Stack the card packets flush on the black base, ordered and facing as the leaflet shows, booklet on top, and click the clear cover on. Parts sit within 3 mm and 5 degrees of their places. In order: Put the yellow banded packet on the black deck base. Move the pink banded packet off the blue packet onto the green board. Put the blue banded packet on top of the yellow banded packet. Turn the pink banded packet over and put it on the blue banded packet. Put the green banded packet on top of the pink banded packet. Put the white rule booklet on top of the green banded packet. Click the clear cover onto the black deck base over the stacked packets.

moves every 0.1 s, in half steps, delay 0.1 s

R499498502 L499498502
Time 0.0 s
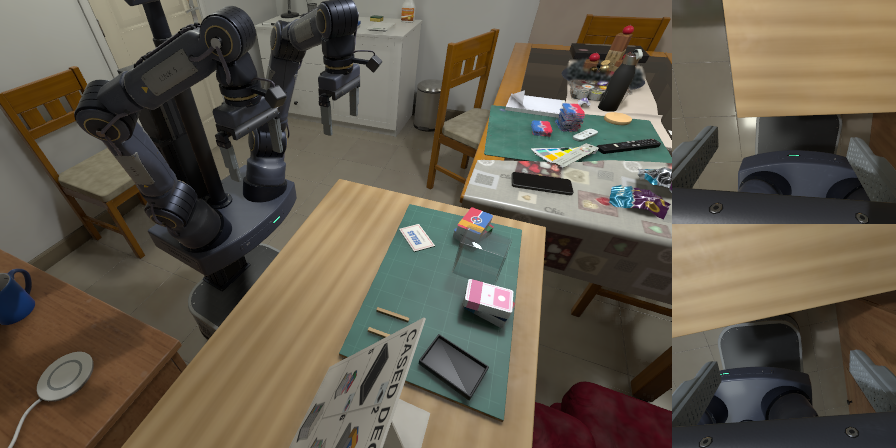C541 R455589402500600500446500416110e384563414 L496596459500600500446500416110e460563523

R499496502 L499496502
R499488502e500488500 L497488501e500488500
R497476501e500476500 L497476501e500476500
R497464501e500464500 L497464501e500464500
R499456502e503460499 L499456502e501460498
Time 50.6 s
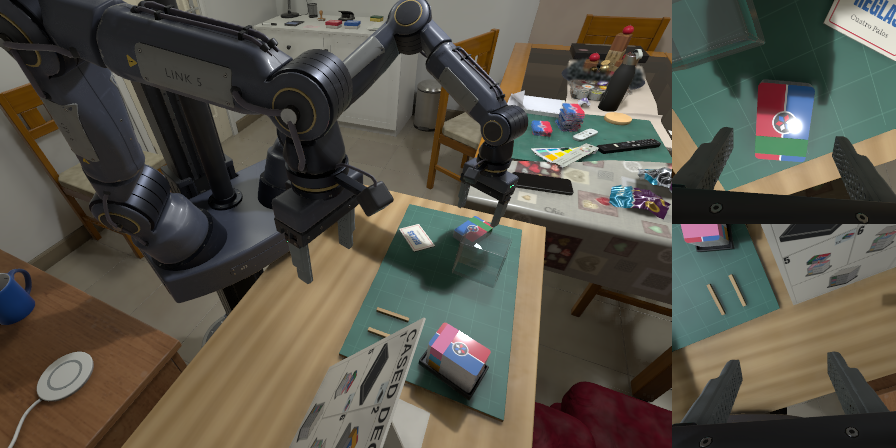C541 R487588336500600500434500425072e414514362 L578641417499600499439500580084e537547474

R387556514
R396570515
R410586512
R432592508
R459580507
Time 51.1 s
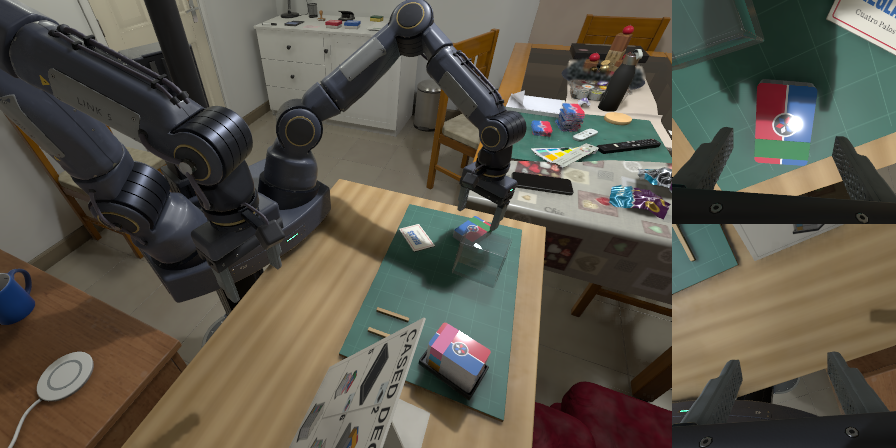C541 R460604339500600500434500425072e393511362 L578642417500600500440500580084e538547474

R479558503
R492530502
hold
hold
hold
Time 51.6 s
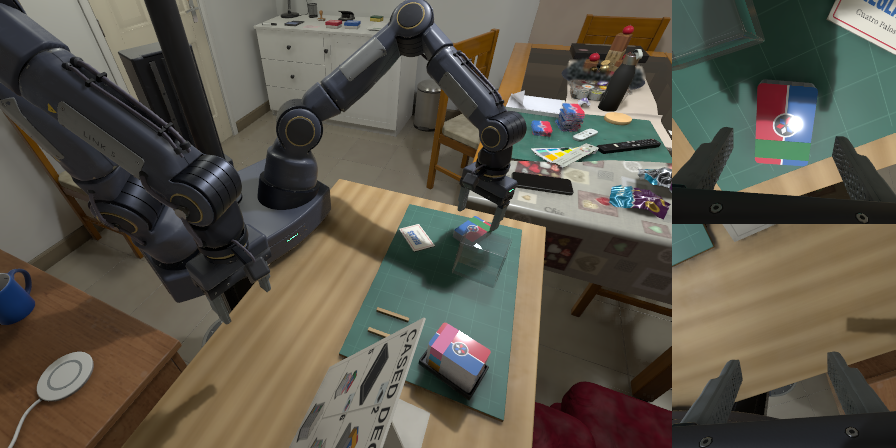C541 R454617340499600500434499425072e395511361 L578642417500600500440500580084e538547474

hold
hold
R500498500
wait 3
R497500501 L497518501
L499536502501498498500
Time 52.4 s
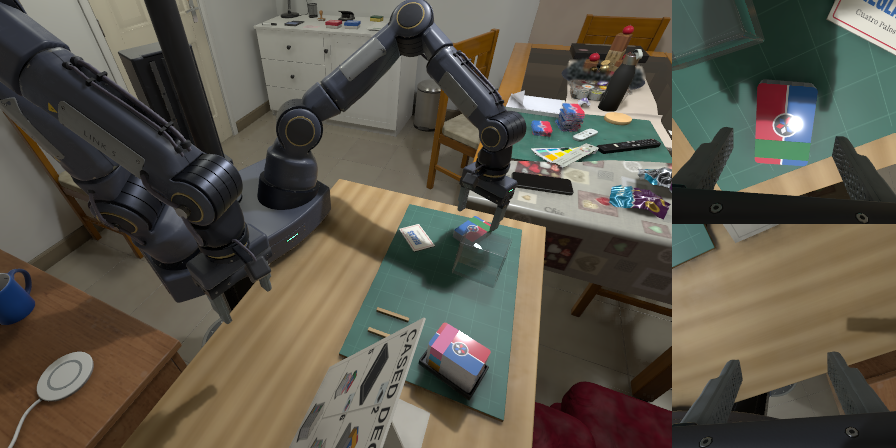C541 R455617340499600500434500425072e396511361 L578642417500600500440500580084e538547474

L499544502
L499538502
L497534501
L497528501
L498516499
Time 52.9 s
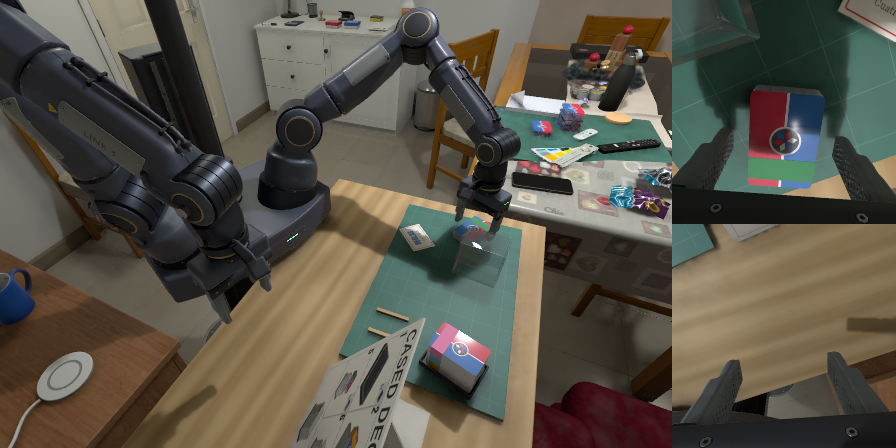C541 R455617340499600500434499425072e396511361 L578652417500600500439500579084e541552472

hold
hold
L497498501500500500460
hold
hold
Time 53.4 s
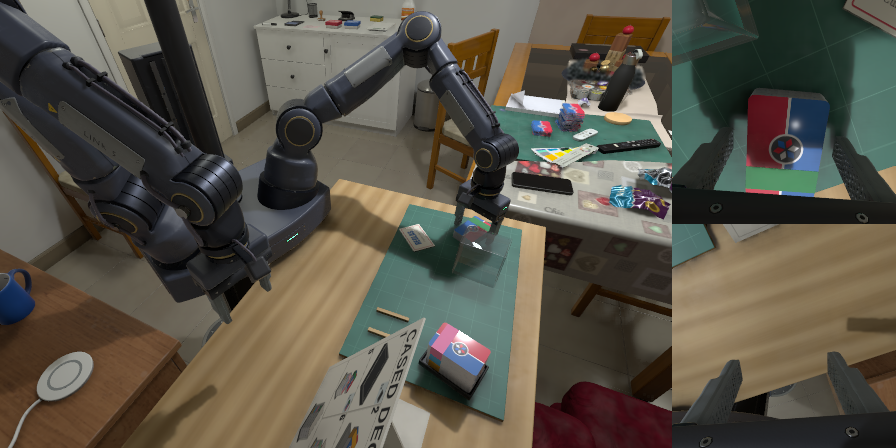C541 R455617340499600500434500425072e396511361 L578655417500600500439500579082e542553472

hold
hold
hold
L499494502
L499484502
L497474501
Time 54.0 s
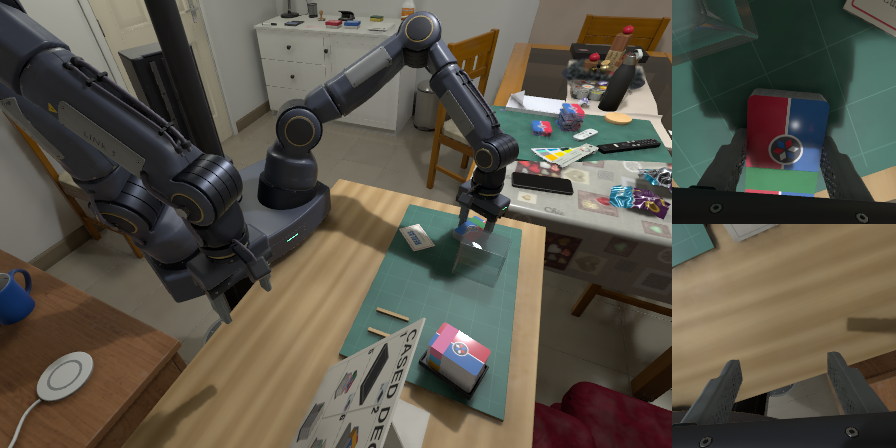C541 R455617340499600500434500425072e396511361 L578655417500600500439500579058e542553472

L497468501
L497468501
L498478499
hold
hold
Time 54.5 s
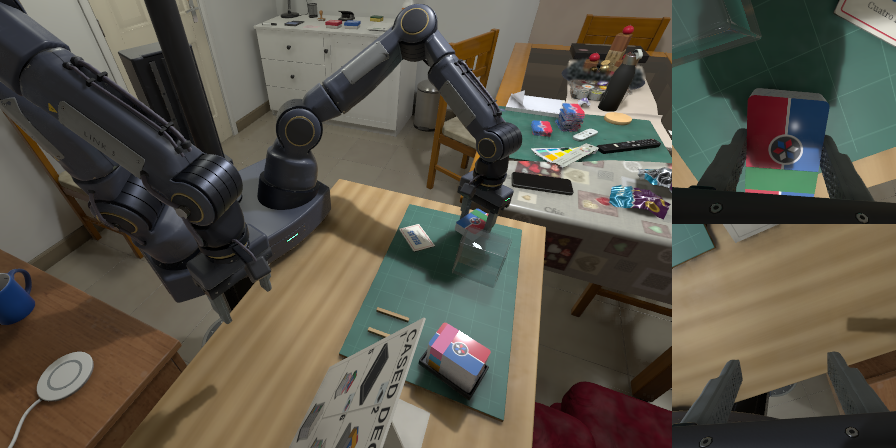C541 R455617340499600500434500425072e396511361 L578648417500600500439500579057e540550472

hold
L497478501
L495454497500498500500
L492422487500492500500e478468500
L487402472500484500500e474462492
